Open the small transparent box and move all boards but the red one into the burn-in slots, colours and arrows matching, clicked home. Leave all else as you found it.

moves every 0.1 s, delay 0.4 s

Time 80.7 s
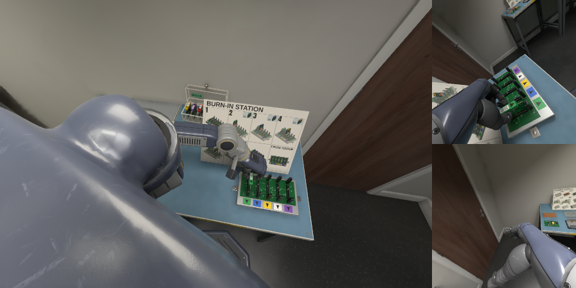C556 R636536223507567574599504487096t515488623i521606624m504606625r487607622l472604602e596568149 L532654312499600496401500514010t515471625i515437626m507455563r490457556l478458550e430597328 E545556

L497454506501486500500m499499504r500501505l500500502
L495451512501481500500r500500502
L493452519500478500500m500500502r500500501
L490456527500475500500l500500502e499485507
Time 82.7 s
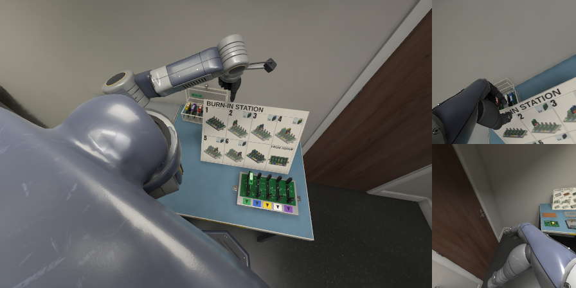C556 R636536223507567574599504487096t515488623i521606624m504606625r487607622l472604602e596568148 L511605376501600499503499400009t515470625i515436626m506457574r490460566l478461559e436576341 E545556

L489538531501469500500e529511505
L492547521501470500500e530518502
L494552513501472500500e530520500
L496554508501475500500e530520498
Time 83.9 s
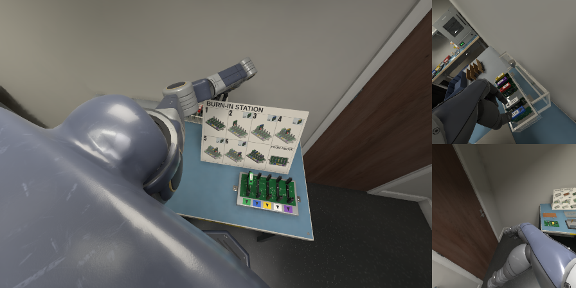C556 R636536223507567574599504487096t515488623i521606624m504606625r487607622l472604602e595568148 L500646410501600503596500472009t515470625i515436626m506457574r490460566l478461559e471587345 E545556

hold
hold
hold
hold
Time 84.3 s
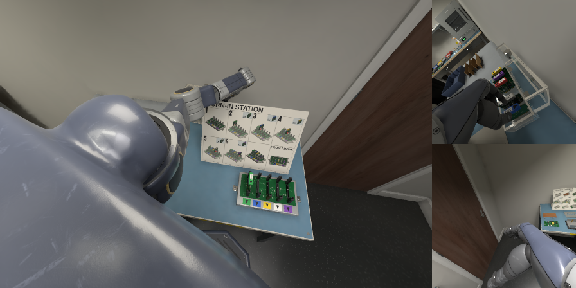C556 R636536223507567574599504487096t515488623i521606624m504606625r487607622l472604602e595568148 L500655410501600503597500476009t515470625i515436626m506457574r490460566l478461559e475590344 E545556

hold
L499499498
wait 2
L499499499
hold
L499500499
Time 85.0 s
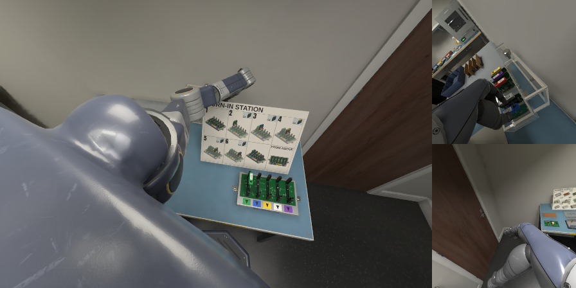C556 R636536223507567574599504487096t515488623i521606624m504606625r487607622l472604602e595568148 L500655410501600504597500476009t515470625i515436626m506457574r490460566l478461559e474590344 E545556

L499505499
L499510499
L499512499
L499511499
L499507499
L499503499
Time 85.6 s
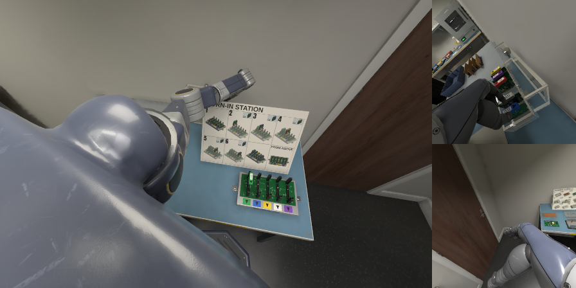C556 R636536223507567574599504487096t515488623i521606624m504606625r487607622l472604602e595568148 L500657410501600503597500476009t515470625i515436626m506457574r490460566l478461559e475591343 E545556

hold
hold
Lt500494500i500506500
L499500499i500507500
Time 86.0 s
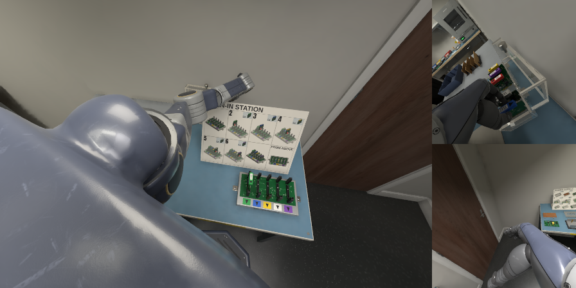C556 R636536223507567574599504487096t515488623i521606624m504606625r487607622l472604602e595568148 L500661410501600503597500476009t515470625i515436626m506457574r490460566l478461559e476592343 E545556

Lt500494499i501507499
Lt500498499
Lt500493498i501508498m500500499r500500499
Lt501488496i502512496m500500497r500500497l501500497
Lt501484495i502514495
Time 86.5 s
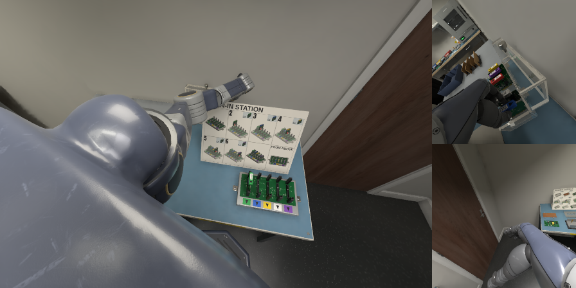C556 R636536223507567574599504487096t515488623i521606624m504606625r487607622l472604602e595568148 L500661410501600504597500476003t515466625i515440626m506457574r490460566l478461559e477592343 E545556

Lt502485495m500500497r500500497
Li502514495m500500497r500500497l501499498
Lm500500497r500500497l501499498
Lm500500497r500500497l501499498
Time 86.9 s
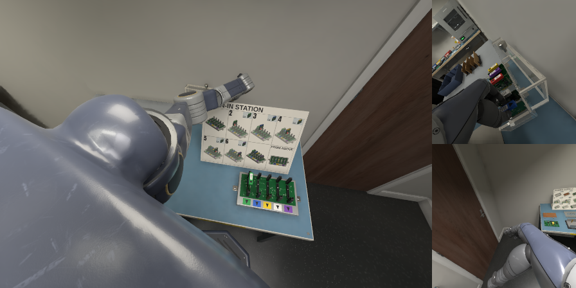C556 R636536223507567574599504487096t515488623i521606624m504606625r487607622l472604602e595568148 L500661410501600504597500476002t515466625i516442626m506456572r490460565l479461558e477592342 E545556

L499498500m500500497r500500497l500500498
L499490500
L499480499m500500497r500499497l500500498
L499468499
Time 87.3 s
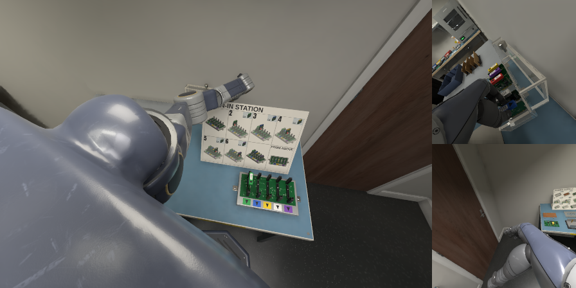C556 R636536223507567574599504487096t515488623i521606624m504606625r487607622l472604602e595568148 L500661410501600504597500476001t515465624i516442626m506456569r490460561l479460555e477592342 E545556

L499457499e489483508
L499450499499503500500m500499498r499499499l500499499e486479509
L499447498499507500500e484480508
L500446497499512500500e481480506
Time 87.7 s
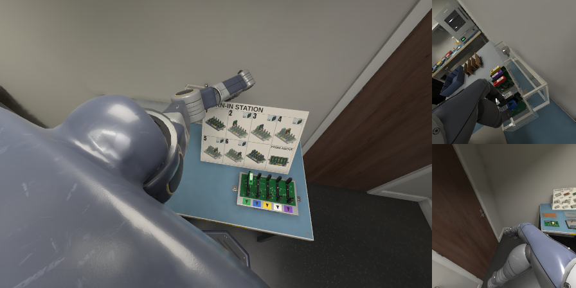C556 R636536223507567574599504487096t515488623i521606624m504606625r487607622l472604602e595568148 L500653410501600504597500476001t515465624i516442626m506456565r491459558l479460552e473590344 E545556

L501445495500517500500m500500499r500499499l500499499e478479505
L501446492500521500500e477479504
L503447489499524500500e477479502
L505448485499526500500e478479501
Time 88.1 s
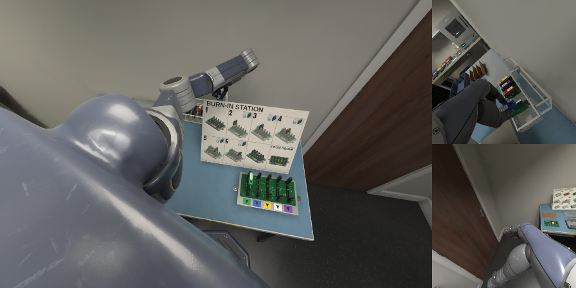C556 R636536223507567574599504487096t515488623i521606624m504606625r487607622l472604602e595568148 L500630409501600503594500465002t515465624i516442626m506455564r490458557l479459552e465581347 E545556

L507451480499528501500e480479500
L510456473499530501500e477475498
L514462466499531500500e474467496
Re501501501 L516472458499532500500e474464493
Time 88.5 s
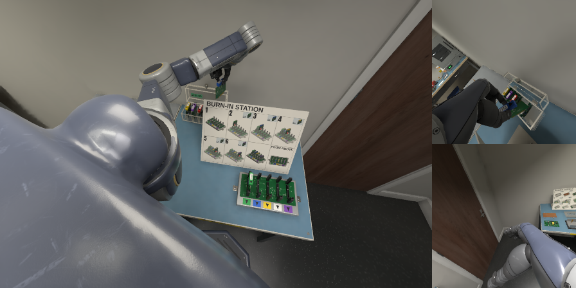C556 R636536223507567574599504487096t515488623i521606624m504606625r487607622l472604602e596568148 L502607405502600502576500435002t515465624i516442626m506455563r490458556l478458551e455572348 E545556

L518482453499533500500e478472492
L518490452499533500500e483489493
L519495452499533500500e486499494
L519500453499533500500
